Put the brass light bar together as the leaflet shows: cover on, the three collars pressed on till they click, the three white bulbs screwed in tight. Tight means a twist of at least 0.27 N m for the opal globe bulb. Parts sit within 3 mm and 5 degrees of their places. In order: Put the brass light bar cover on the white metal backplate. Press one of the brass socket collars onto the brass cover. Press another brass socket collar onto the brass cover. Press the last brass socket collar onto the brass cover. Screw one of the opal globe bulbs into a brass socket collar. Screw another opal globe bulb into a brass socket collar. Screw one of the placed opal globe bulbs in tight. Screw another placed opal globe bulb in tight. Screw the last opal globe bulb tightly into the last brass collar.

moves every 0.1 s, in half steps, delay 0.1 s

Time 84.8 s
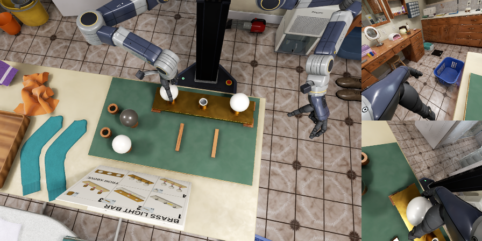C570 R475728366511591459476542588096t515491624i524602625m506602626r490540566l479539560e414666399 L607722324468591473435499576096t515511624i524398626m506396625r490460566l479461560e649669425

R499500502500506500500i500489500m500489500
R499500502500510500500t500511500i500490500m500489500
R499500502500516500500t500503500i500499500m500500499
R502498501498528499500t501513501i499495501m500496500r500500498l500500498
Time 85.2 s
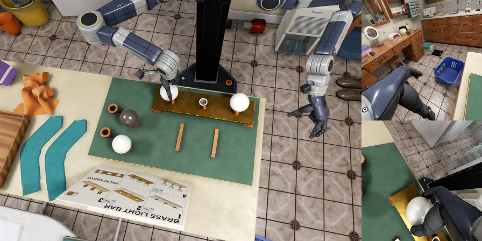C570 R476728366509591459481542589076t515502624i524592625m506593626r490540566l479539560e414666399 L607722324468591473435499576096t515511624i524398626m506396625r490460566l479461560e649669425

R503498502497564501500t502522500i499491501m500492499r500500497l501500497
R506500502500598500500t503524500i499488501m500489500e498506503
R507500500500610500500t503524499i499486500m500487499r500500497l501501497
R506500499500614500500r500500497e491498511
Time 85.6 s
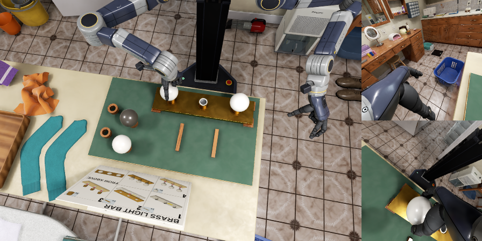C570 R476728366489591459523542588074t515504625i524593626m506593625r490540563l479539557e413667399 L607722324468591473435499576096t515511624i524398626m506396625r490460566l479461560e649669425

R504500498500614500500l500500498
R505500496498614499500r500500497l500500498e488494516
R503500495498614499500
R500500496500614500500r500501497l500501498e486488517
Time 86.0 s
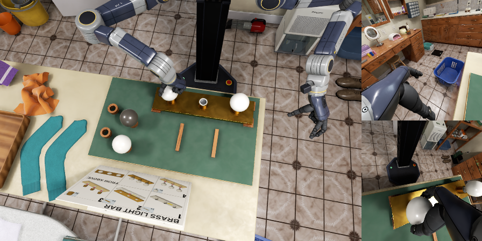C570 R476728366461590482582543539074t516504625i525592625m506592625r490540560l479540555e411667402 L607722324468591473435499576096t515511624i524398626m506396625r490460566l479461560e649669425

R499500494500614500500
R499500494500614500500l500501498e490478515
R496500495498614499500m500489499r499501499
R495500497498612499500e494476513
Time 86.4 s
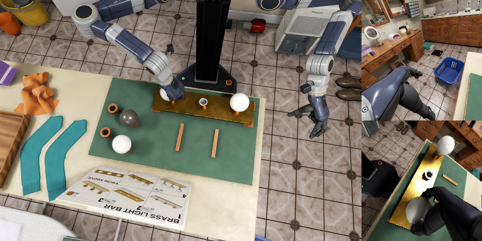C570 R476729365461590518582543463074t516503625i525592625m506592625r491541557l479541552e409663406 L607722324468591473435499576096t515511624i524398626m506396625r490460566l479461560e649669425

R492498497500614500500
R492500497500614500500i498488500r500501499l500501499
R493500500499614502500e508478495
R492498502499614502500e509470494
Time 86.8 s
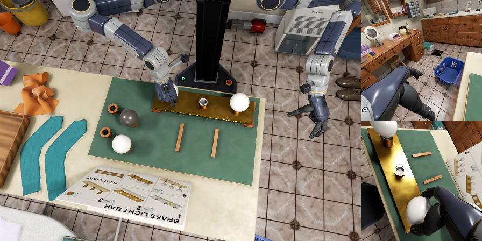C570 R476729365489590541525543413074t516503625i524592625m506592625r490542557l478541551e408659408 L607722324468591473435499576096t515511624i524398626m506396625r490460566l479461560e649669425

R492500502500614500500
R492500505500612500500e510490488
R492498505499598502500t505525498r500501500e511490486
R492498505501578503500e511492486
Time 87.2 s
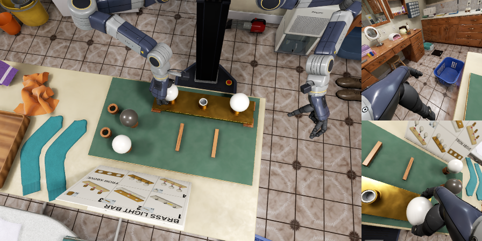C570 R476729365524590535450543424073t511504624i525591625m507593625r490542556l478542551e409654406 L607722324468591473435499576096t515511624i524398626m506396625r490460566l479461560e649669425

R496500502500546500500t514525499e508496491
hold
R500498500t518525499i496488500m498489499
hold
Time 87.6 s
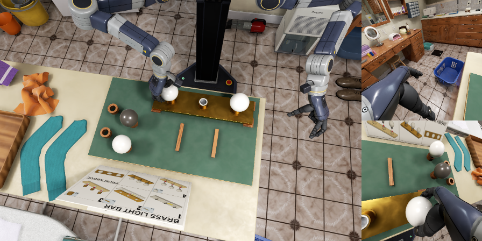C570 R475729366534591524427542446073t507504624i525591625m507592625r490543556l478542551e411653405 L607722324468591473435499576096t515511624i524398626m506396625r490460566l479461560e649669425

R501498498502508501500t520525499
R499500502502534501500
R497500505502556501500
R497500505502544501500t507526498
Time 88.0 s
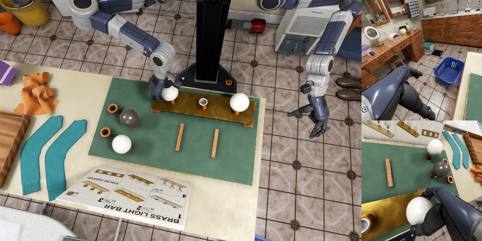C570 R475729365537591521422542454073t518503625i524591625m506592625r490543556l478542551e411653405 L607722324468591473435499576096t515511624i524398626m506396625r490460566l479461560e649669425

Rt502525498
hold
Rt500524499
R497498508503508499500
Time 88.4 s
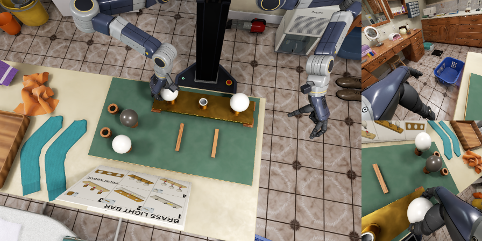C570 R476729364540591514415542469072t521504625i524590625m506592625r490543556l478542551e412654403 L607723324468591473435499576096t515511624i524398626m506396625r490460566l479461560e649669425

R496500510503532499500t499524499e506494494
R495500511502554501500e509496489
R495500511502542501500e504498493
Rt507525499i497489501m500488500
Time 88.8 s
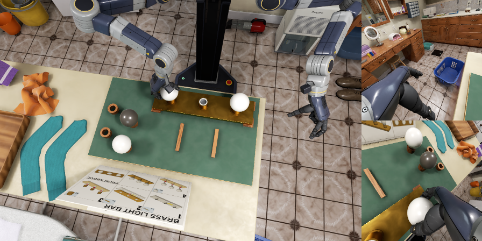C570 R476729365542591505410542487073t514503625i524591625m506593625r490543556l478542551e413653403 L607722324468591473435499576096t515511624i524398626m506396625r490460566l479461560e649669425

R497498505503506499500
Rt510525499
R497500505503508499500
R498500506501534498500 L498498503
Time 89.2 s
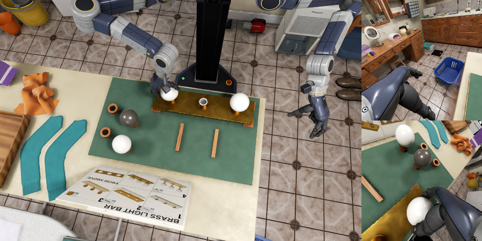C570 R475729365542591502410542493074t513503625i524591626m507593625r490543556l478542551e413653402 L607722324468591473435499576096t515511624i524398626m506396625r490460566l479461560e649669425

R498500506501556498500
R498500503503542499500t511525498m498488499
R498500503502518501500
hold
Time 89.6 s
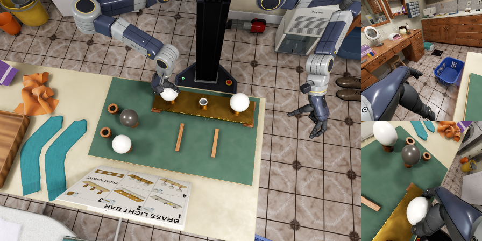C570 R475729365542591491411542517074t514503625i524591626m507592625r490543556l478542551e413654401 L607722324468591473435499576096t515511624i524398626m506396625r490460566l479461560e649669425

hold
R498498503503500499500t508519499i498491500m499491499
Rt503506500i499497500m500497500
R498498503501498498500t499499500i500501500m500501500
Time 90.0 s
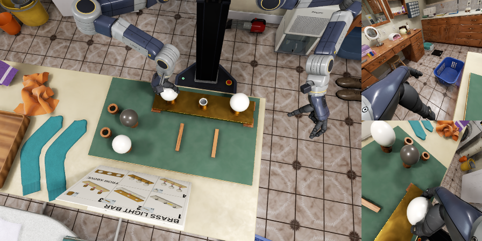C570 R475729365541591491411542518074t515503624i524591626m506592625r490543556l478542551e414654401 L607722324468591473435499576096t515511624i524398626m506396625r490460566l479461560e649669425

R498498503501488498500t499498500i500502500m500502500
R498498499500450500500t499497500i500503500m500504500e496492507
R500498496500410500500t499497500i500504500m500505500
R502500494500394500500t500491500i500508500m500508500r500498503l501498502e489500514
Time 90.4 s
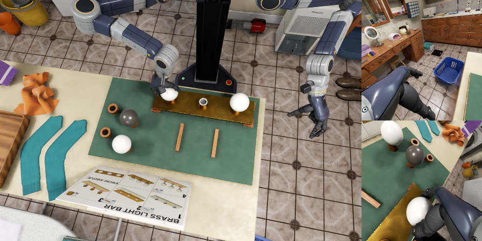C570 R475729365542591499409542501079t515500624i524594626m506595625r490543556l478542551e413653402 L607722324468591473435499576096t515511624i524398626m506396625r490460566l479461560e649669425

R503500495500390500500r500497504l500499503
R502498497500390500500r500499505l500499504e488504516
R506498499500390500500i499501500r500499503l500499503
R506498499498390499500l501497504e490512512
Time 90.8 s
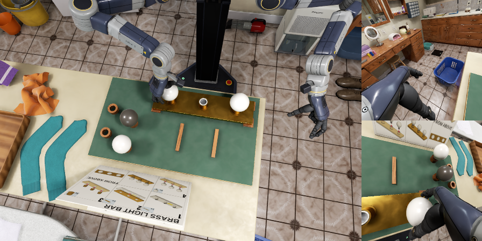C570 R476729365529590531438543434096t514491624i524602626m506602626r490541560l478541554e410654405 L607722324468591473435499576096t515511624i524398626m506396625r490460566l479461560e649669425

R504500500498398499500r500500502l501498503
R502500501500438500500r500500502l501499503
R501500503500478500500r500500502
Rr500500502e499494502
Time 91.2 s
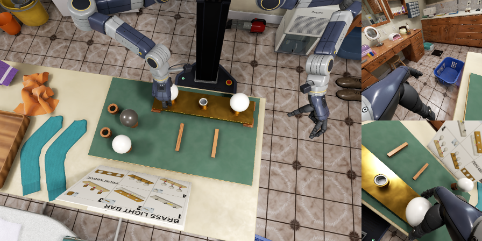C570 R476729365502591542494542410096t515491624i524602626m506602626r490541563l479538558e408657407 L607722324468591473435499576096t515511624i524398626m506396625r490460566l479461560e649669425

Rr500500502l500501501
Rr500500502
Rt500505501i500498500m500496500
R499498502500502500500t500513500i500490500m500489500
